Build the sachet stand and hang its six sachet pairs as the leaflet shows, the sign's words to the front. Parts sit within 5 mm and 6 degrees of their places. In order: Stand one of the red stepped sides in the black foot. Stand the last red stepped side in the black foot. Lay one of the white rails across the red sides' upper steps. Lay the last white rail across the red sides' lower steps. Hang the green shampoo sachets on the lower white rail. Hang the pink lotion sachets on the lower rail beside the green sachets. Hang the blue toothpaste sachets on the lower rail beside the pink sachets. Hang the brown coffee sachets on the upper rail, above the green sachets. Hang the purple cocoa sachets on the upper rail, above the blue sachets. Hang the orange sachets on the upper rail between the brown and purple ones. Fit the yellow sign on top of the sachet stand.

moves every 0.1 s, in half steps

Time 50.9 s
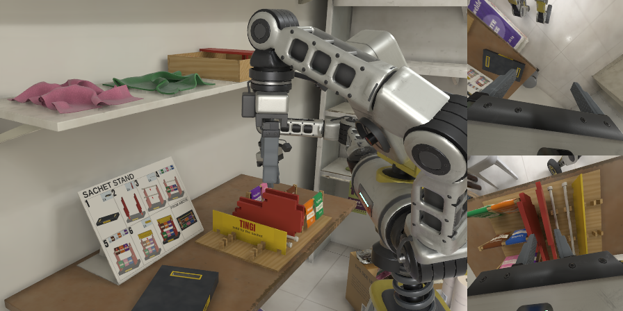C518 R540644613517598490445501416036e601591602 L518559421500600500497500400110e570533380

R494514501498500500500
R498508502
hold
hold
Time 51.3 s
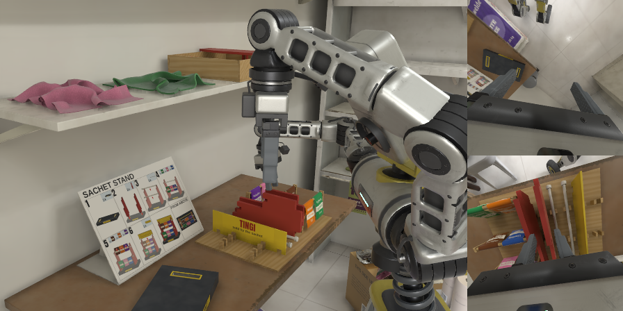C518 R539646613517598489445500416036e600591602 L518559421500600500497500400110e570533380

hold
R505526494
R509554491
R513570489
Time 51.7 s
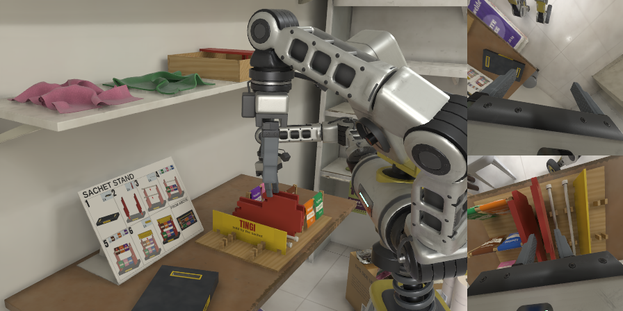C518 R540654612517598489445500416036e600591602 L518559421500600500497500400110e570533380

R513574491500502500500
R513566493
R509550493500500500500
R504528496
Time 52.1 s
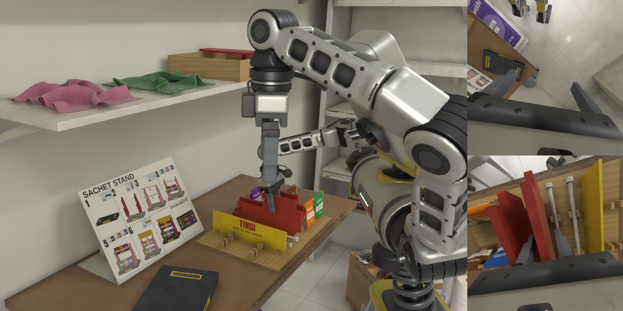C518 R543667610518598489445500417036e600591602 L518559421500600500497500400110e570533380

hold
R500500500
hold
R500498500500500500464
hold
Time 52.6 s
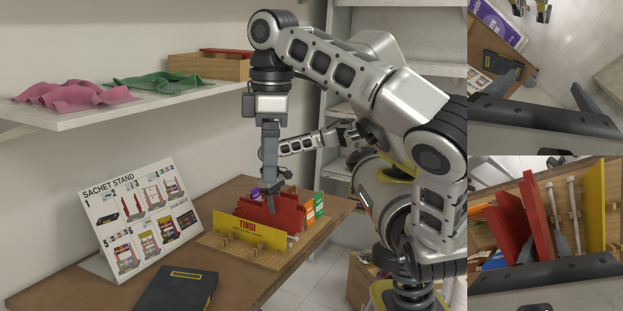C518 R543667610518598489445500417021e600591602 L518559421500600500497500400110e570533380

hold
hold
R500496500
R500472500
R498442500
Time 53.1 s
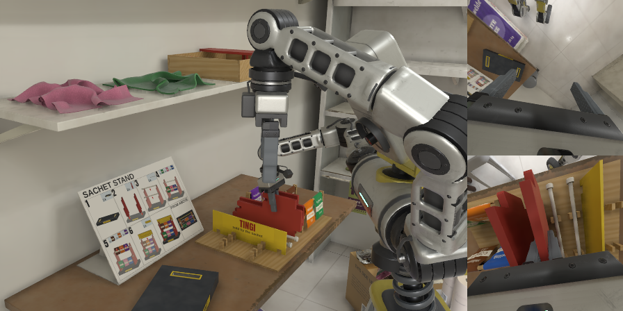C518 R543665610518598489445500417012e601591602 L518559421500600500497500400110e570533380

R493414493500500502500
R483398484501498506500
R463404468503498512500
R443422448504498518500
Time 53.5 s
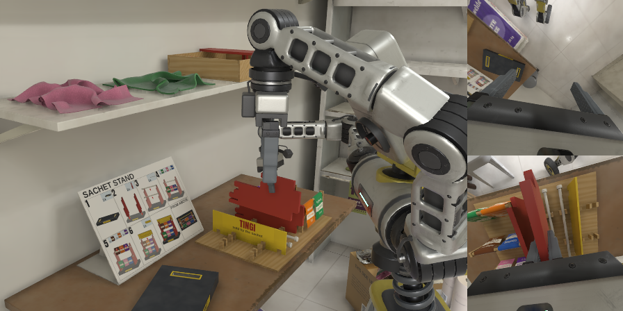C518 R538645607513599490446499416012e603589602 L518559421500600500497500400110e570533380

R424442428506496525500
R414458415505494529500
R410472407505494531500
R411484403507494531500
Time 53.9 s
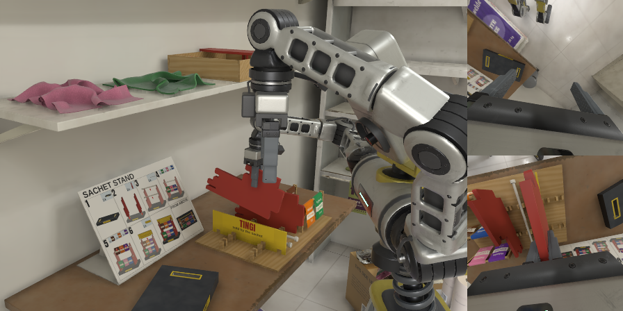C518 R521635589493600495450492414012e595592603 L518559421500600500497500400110e570533380

R413492401507494531500
R415496397507492531500e432518496
R418500396509492531500e425516491
R420502394509494531500e417522482
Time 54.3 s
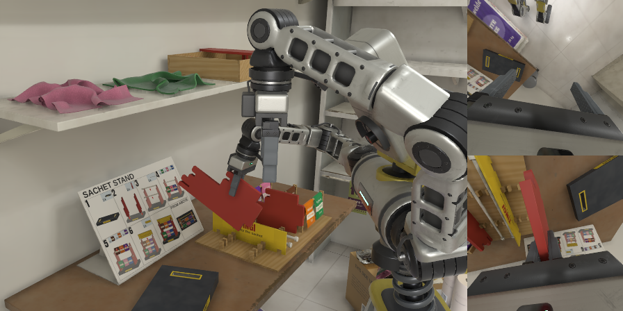C518 R502635566470596501457487411012e580597601 L518559421500600500497500400110e570533380

R424506392509494531500e410526473
R428510391509494531500e409528465
R430512391511494531500e408530457
R434514389513494531500
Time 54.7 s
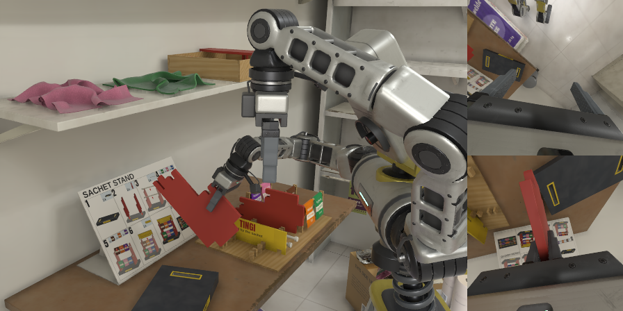C518 R486637542449586506464485408012e559603594 L518559421500600500497500400110e570533380

R438516388513494531500
R440518388513494531500
R444520388515494534500
R449524387517494534500e428532409
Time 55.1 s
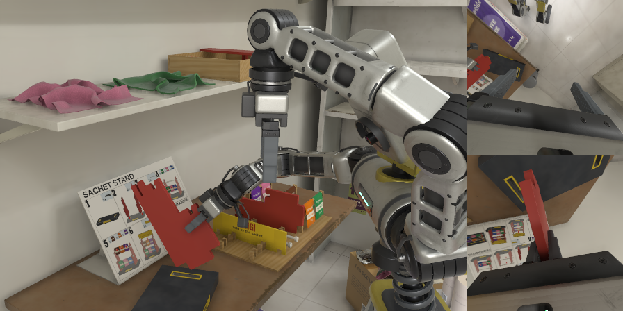C518 R472640517429570512471487405012e540612577 L518559421500600500497500400110e570533380

R455528385517496534500e435530397
R459528384517496534500e446534390
R465534384519496536500e457536383
R471538387521498536500e467532378
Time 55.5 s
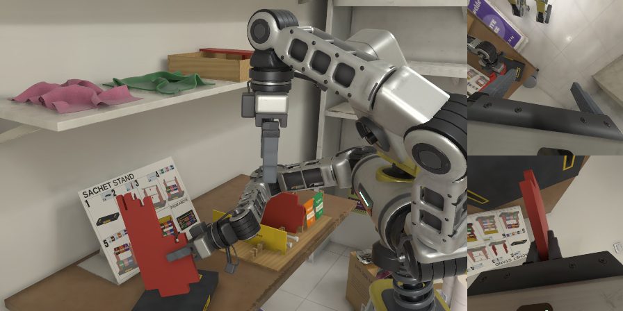C518 R464646494415550516477491403012e528619553 L518559421500600500497500400110e570533380

R478538391521498536500e482534378
R487538402519498532500e495532385
R494530435514500521500
R497518470509500513500
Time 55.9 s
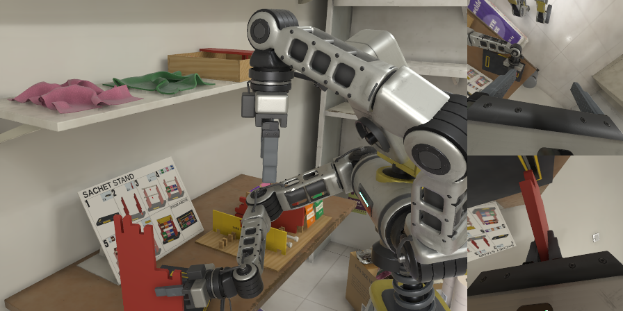C518 R460654470405523520480499402012e526625529 L518559420500600500497500400110e570533380

R499512494
hold
hold
hold
hold
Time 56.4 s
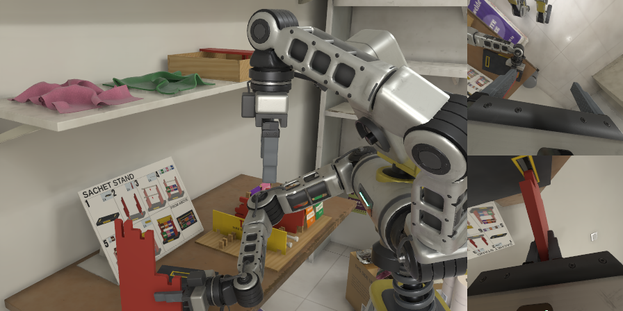C518 R460655469404521520480500402012e526626527 L518559421500600500497500400110e570533380

hold
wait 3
R504502500502500502500
R506506501502500504500
R504516500
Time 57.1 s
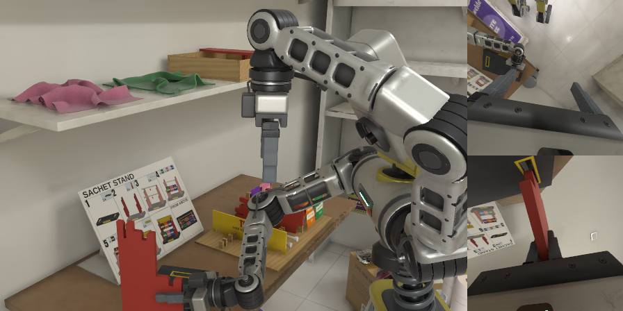C518 R461656469404520520480500402012e526627527 L518559421500600500497500400110e570533380

R502522500
R500524500
R500524500
R498530500
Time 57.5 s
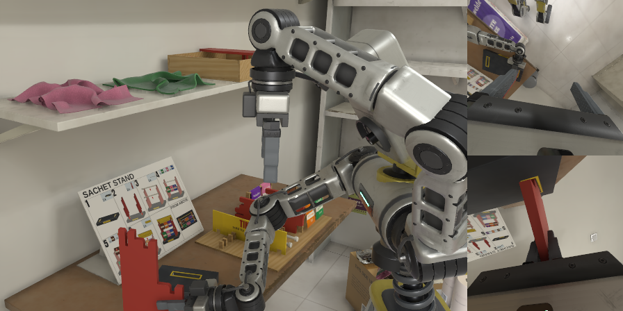C518 R461662469404519520480500402012e528629526 L518559420500600500497500400110e570533380

R498524500
hold
R500502500
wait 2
R500502500500500500524
hold
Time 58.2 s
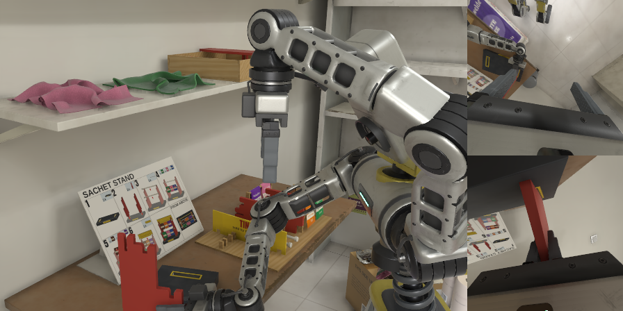C518 R461664469404520520480500402012e529631525 L518559421500600500497500400110e570533380

hold
hold
hold
hold
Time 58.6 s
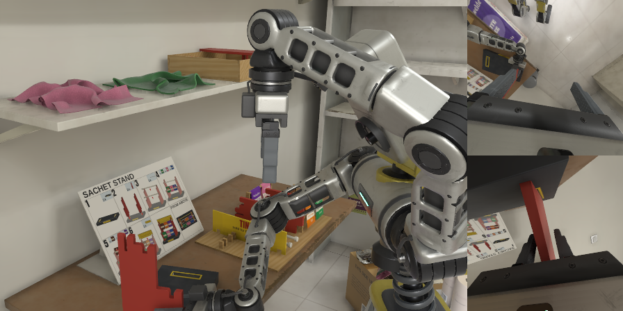C518 R461664469404520520480500402036e529631525 L518559421500600500497500400110e570533380

R514496497
R539490494e500498502
R559486490
R572484485
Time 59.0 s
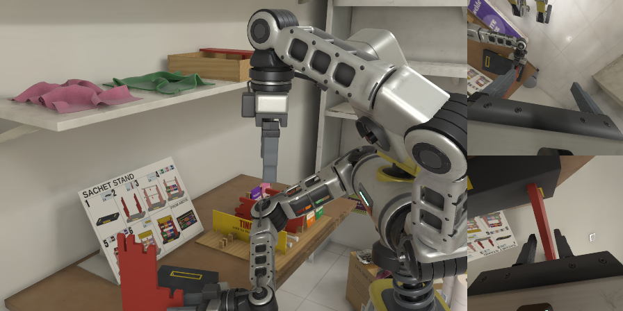C518 R468662468404520520480500402036e529631526 L518559421500600500497500400110e570533380

R567488488e502506496
R551490495
R533496517498502496500
R522504548495502487500
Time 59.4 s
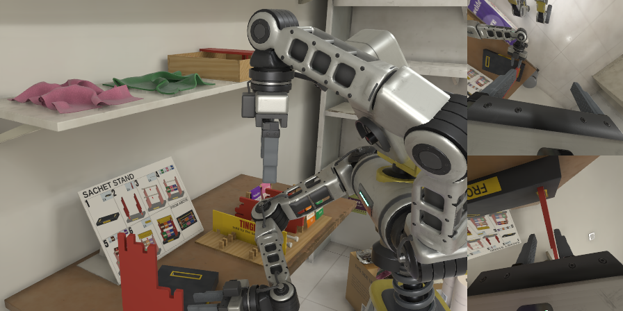C518 R480661468404521520479500402036e530632527 L518559420500600500497500400110e570533380

R518510580494502481500
R518516604492502477500e510488607
R519516618493502473500e519478620
R518512622493504473500e532476626
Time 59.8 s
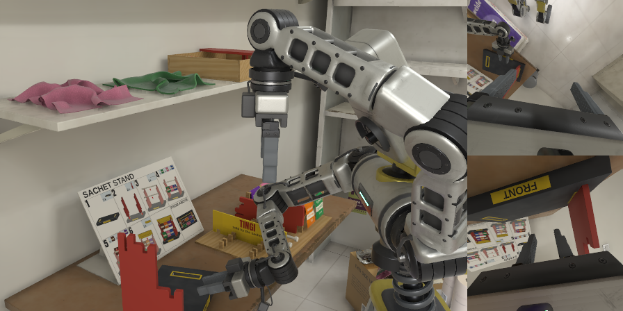C518 R485664493411541520478499402036e532630550 L518559421500600500497500400110e570533380

R518510622493504473500e543470623
R518508622493504471500e553460618
R518504624493506471500e564452613
R518502624493508473500e572446603
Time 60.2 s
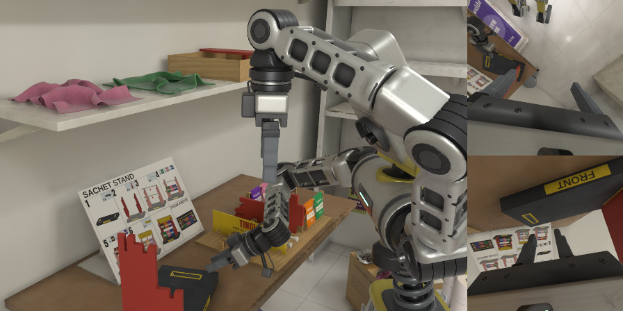C518 R489665520423560520474498403036e544622576 L518559421500600500497500400110e570533380

R520498623493508473500e583442596
R522494623493506471500e591438583
R522490623493508471500e594440569
R524488623493508471500e595442555
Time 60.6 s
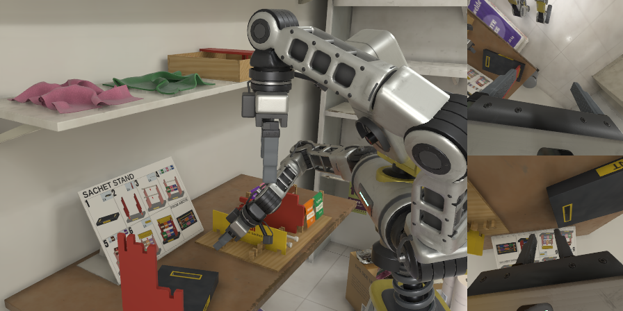C518 R494664547439577519468498405036e563609595 L518559421500600500497500400110e570533380

R529484621493508471500e591444541
R533478620493510471500
R537472616491510471500
R543468613491510471500
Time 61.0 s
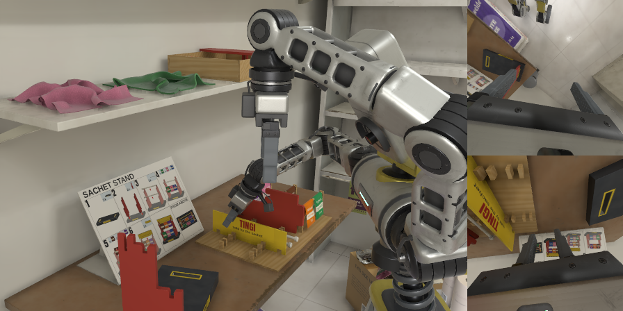C518 R501658573458589517461499408036e582598602 L518559421500600500497500400110e570533380

R550464607489510471500
R557462602489510471500
R567460597487508469500
R576462592485508468500
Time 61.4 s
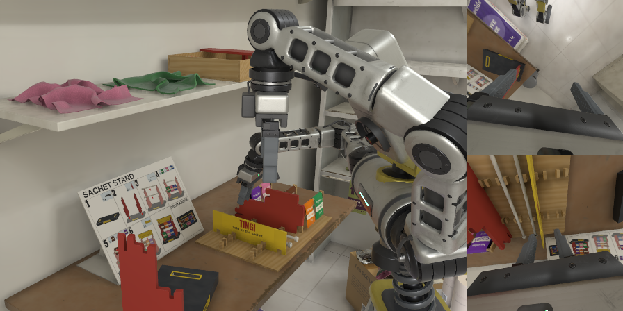C518 R515649595480597510455500411036e596594603 L518559421500600500497500400110e570533380

R586468585483508468500
R593476579483508468500
R595486577483508466500
R595498573483506466500
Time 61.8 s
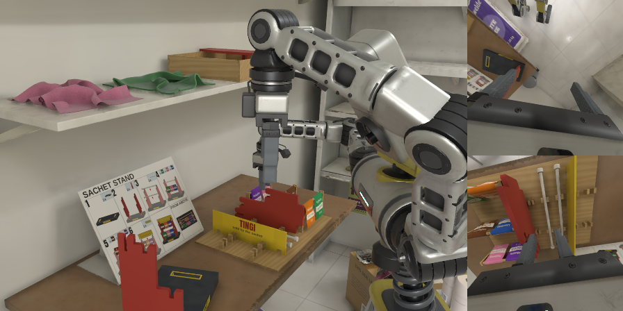C518 R535645613504600497450499414036e603592602 L518559420500600500497500400110e570533380

R582508562485504470500
R562512546490504479500
R536510528495502487500
R515506511499500494500
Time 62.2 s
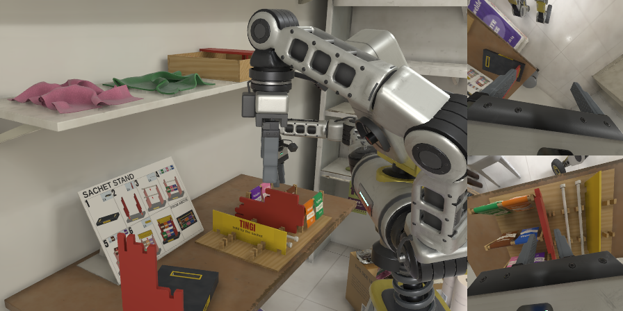C518 R547647622517598489448500415036e605591602 L518559421500600500497500400110e570533380

hold
hold
hold
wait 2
R498500498
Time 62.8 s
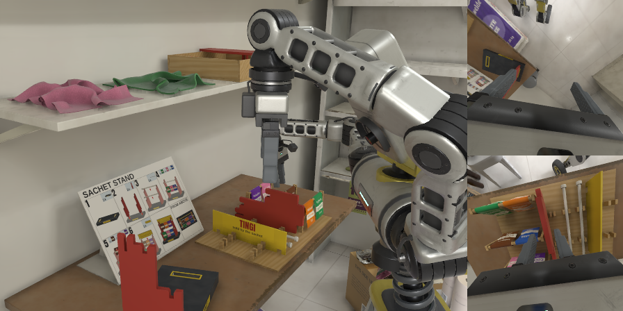C518 R547647621518598489448500415036e604591602 L518559421500600500497500400110e570533380

hold
hold
hold
R504526498
R509552495e506504501
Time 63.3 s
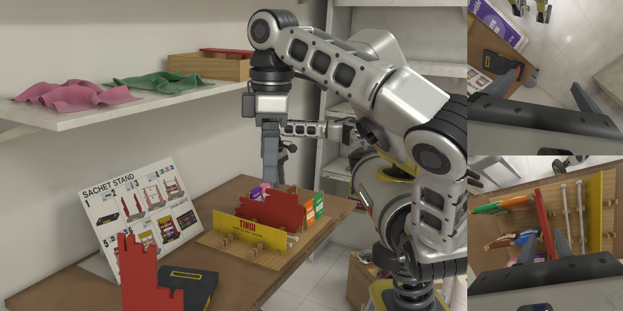C518 R546647621518598490448500415036e605591602 L518559421500600500497500400110e570533380

R513570491e506506501
R513574491500500500500
R513566493
R511550495
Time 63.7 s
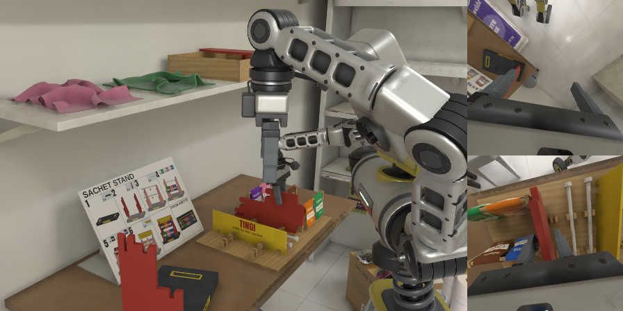C518 R549664619518598489448500415036e605592602 L518559421500600500497500400110e570533380

R504528496
hold
hold
hold
hold
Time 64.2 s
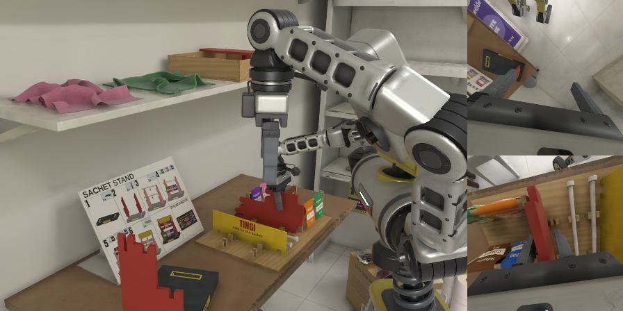C518 R550668619518598489448500415036e605592602 L518559421500600500497500400110e570533380

R500500500500500500464
hold
hold
hold
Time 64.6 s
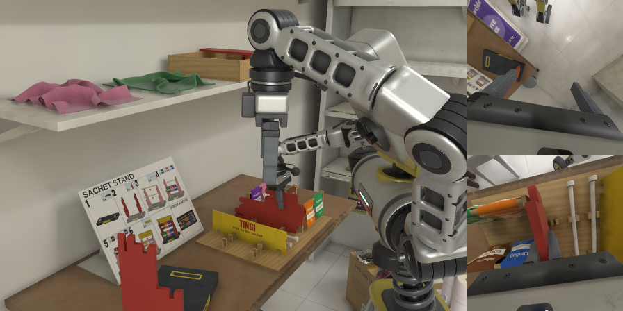C518 R550668619518598489448500415012e605592602 L518559421500600500497500400110e570533380

R500494500
R500470500
R498444500502500502500
R491424493507502509500
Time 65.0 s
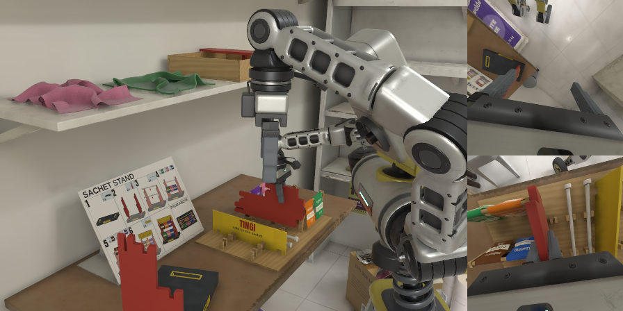C518 R550662619518598490448500415012e607591602 L518559421500600500497500400110e570533380

R479418484514504517500
R451420467527504531500
R422426454538502544500e529504493
R401436444542498548500e508508499
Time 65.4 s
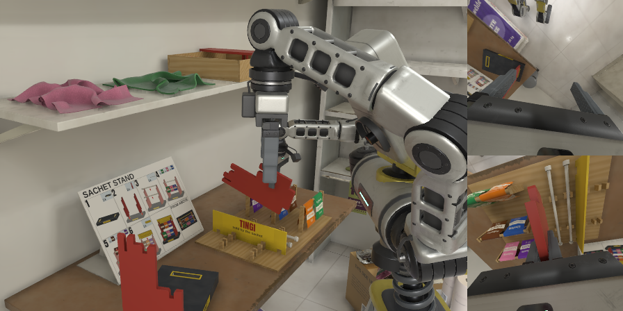C518 R537643611491599514445506417012e614590600 L518559420500600500497500400110e570533380

R391448439540494548500e479506506
R385460437538490544500e452510514
R384466435534488541500
R384476429532486539500
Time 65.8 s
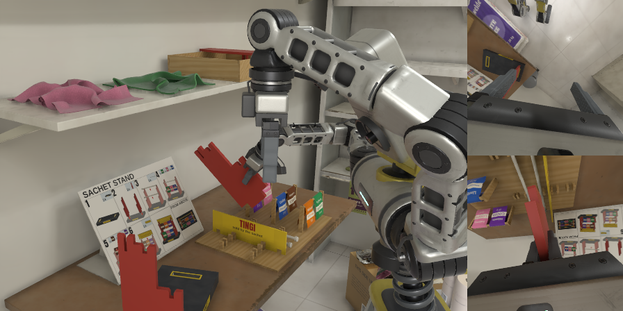C518 R515635599462585536448512416012e604592602 L518559421500600500497500400110e570533380

R389484425531484537500
R391490421527482535500
R396498416523482534500
R402508408519482534500
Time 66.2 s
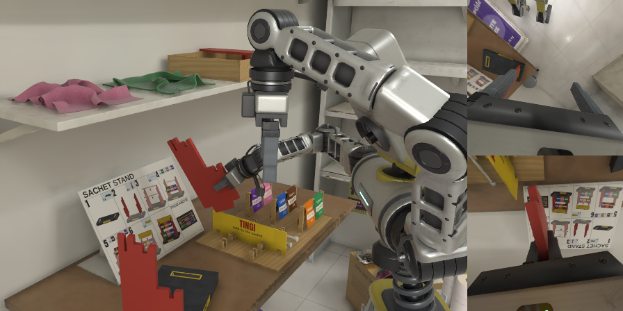C518 R488633578434560544456516412012e582597602 L518559421500600500497500400110e570533380

R411516405515480534500
R423526398511480533500
R438538394507480533500e421548462
R456550391501480532500e434552459
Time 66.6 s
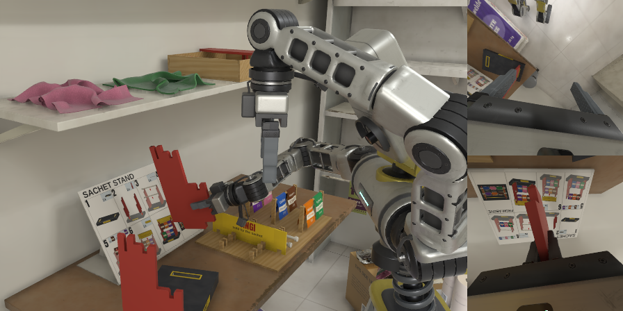C518 R472640555415538536466512407012e562606595 L518559421500600500497500400110e570533380

R474560391497478530500e448560457
R496570397494480526500e462562458
R509572410492484521500
R514564439493490515500
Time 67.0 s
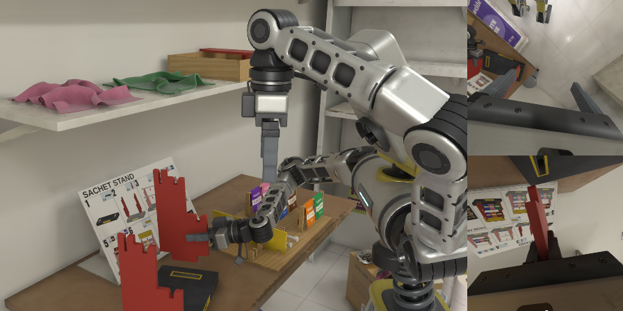C518 R472655534405523522477502403012e553620585 L518559421500600500497500400110e570533380

R511550465495494508500
R507528487
R502508496500498502500
hold
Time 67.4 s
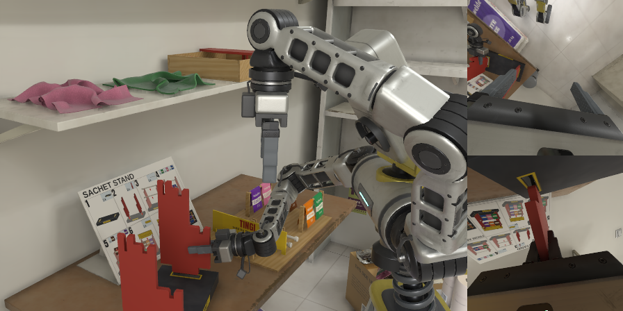C518 R473660531404521520480500402012e553625582 L518559421500600500497500400110e570533380

R500498502
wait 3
R502498502
hold
R500498500
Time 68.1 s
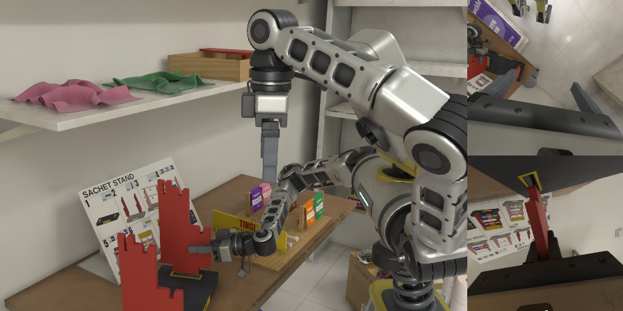C518 R473660531404521520480500402012e553625583 L518559421500600500497500400110e570533380

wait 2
R502502500
R502508500
R502516500
R500522500
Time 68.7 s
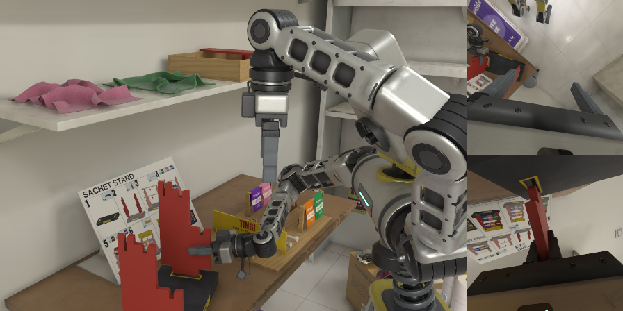C518 R473662531404521520480500402012e553626582 L518559421500600500497500400110e570533380

R500524500
R500524498
R500524498e495506491
R502522500
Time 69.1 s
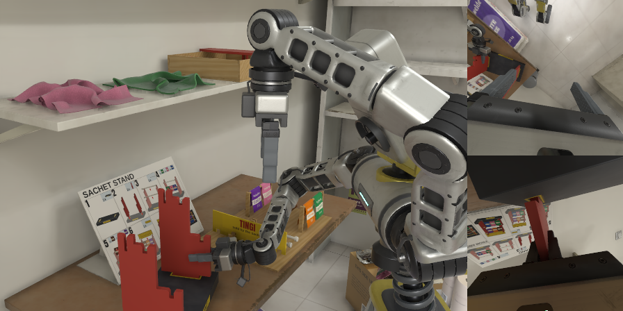C518 R473668531404521520480500402012e553628581 L518559421500600500497500400110e570533380

R500512500
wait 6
R500502498
hold
hold
R500500500
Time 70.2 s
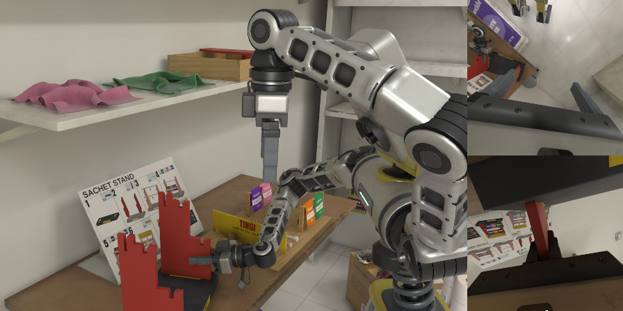C518 R473669531404521520480500402012e553629580 L518559421500600500497500400110e570533380

hold
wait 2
R500500500500500500524
hold
hold
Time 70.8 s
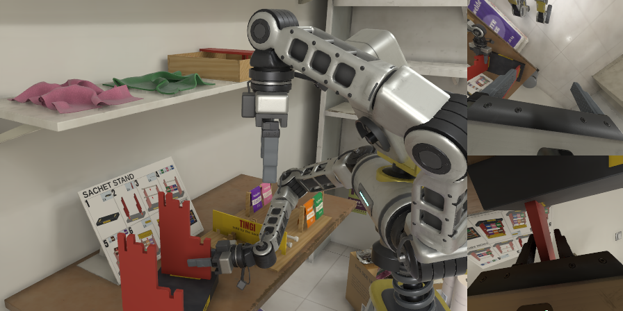C518 R473669531404521520480500402036e553628580 L518559421500600500497500400110e570533380

hold
R510498499
R533494493
R555490487
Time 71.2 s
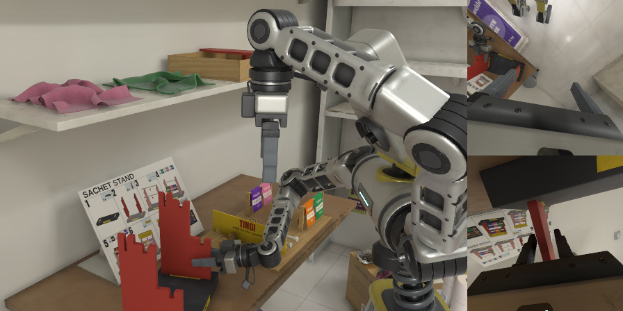C518 R477669530404521520480500402036e554629581 L518559421500600500497500400110e570533380

R572486485
R576484487500502500500e517504510
R563488494e513502507
R545496514498506496500e517496512
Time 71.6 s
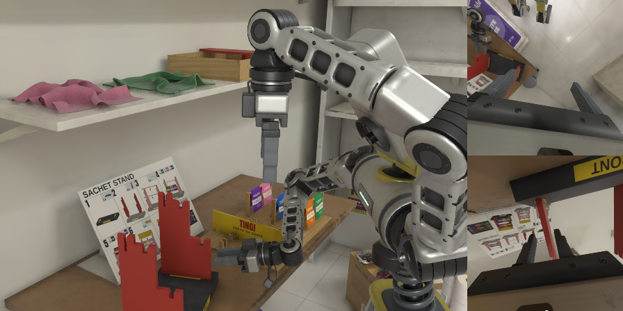C518 R493666528405521521479500402036e558630583 L518559420500600500497500400110e570533380

R528506545495514485500e522484524
R515510576492520479500e531466537
R500504604490524475500e540446548
R493494620489526473500e547434551
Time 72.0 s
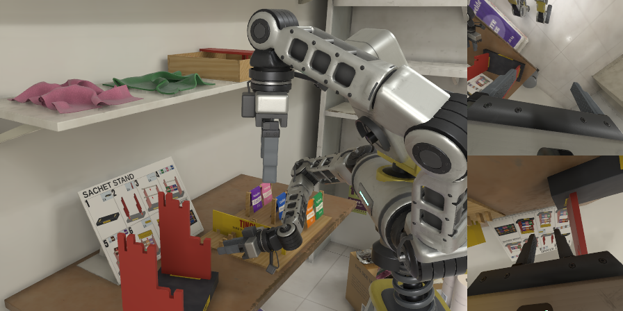C518 R495667547414538534463499407036e565623591 L518559421500600500497500400110e570533380

R492482622487524473500e554424549
R497474620485520472500
R505468617483518472500
R517466614483516470500
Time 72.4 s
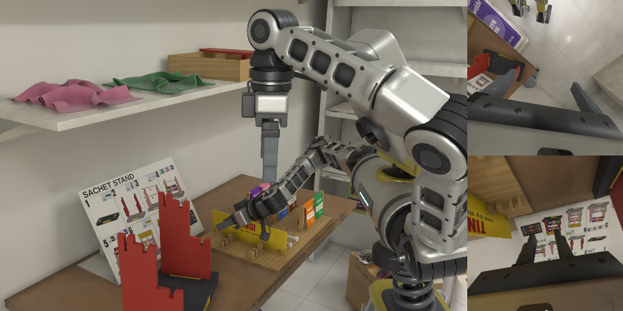C518 R495661573430559540449498414036e578606600 L518559421500600500497500400110e570533380

R532468612479512468500
R550476603477508468500
R571492593475504465500
R587512581474500461500
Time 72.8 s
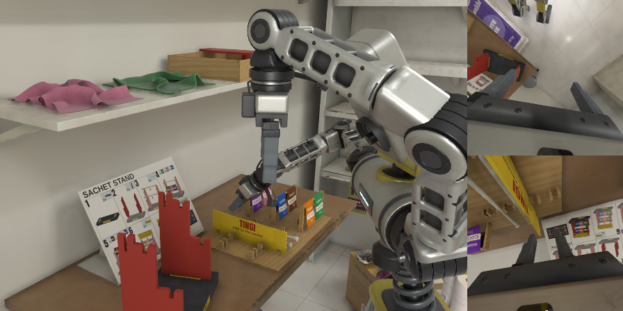C518 R508657595450581530444496417036e598592603 L518559421500600500497500400110e570533380

R596534567476498461500
R597556554479498464500e543482492
R589572541483498466500
R569576531489498473500
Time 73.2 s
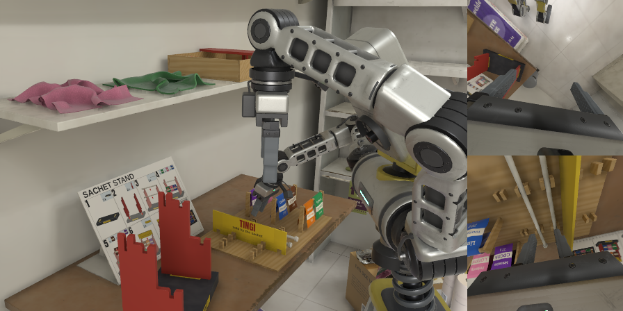C518 R528669607473595517444498417036e608587601 L518559421500600500497500400110e570533379

R542568520494498481500
R517548510
R506522505498500496500
hold
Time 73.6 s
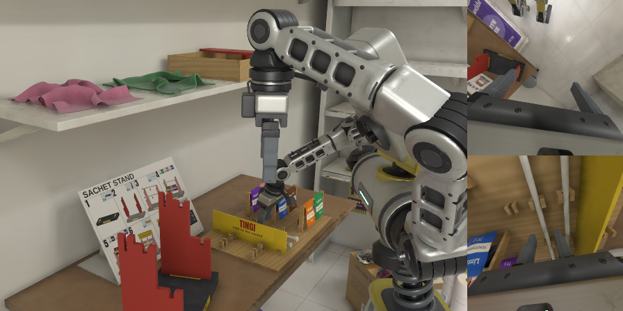C518 R532678609479597514445500417036e606588602 L518559421500600500497500400110e570533379

hold
R498500498
hold
R498508500500500500496
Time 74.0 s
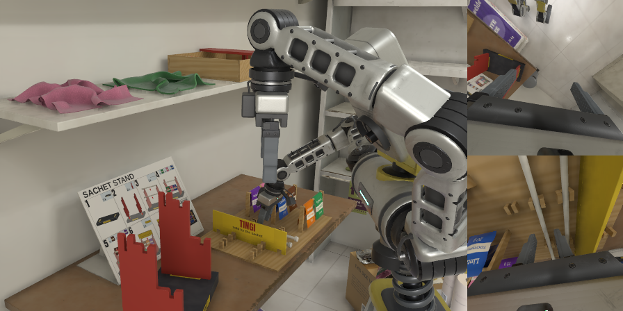C518 R531678609479597514445500416036e606588602 L518559421500600500497500400110e570533379

R494526503
R489540507
R489544507
R493534505
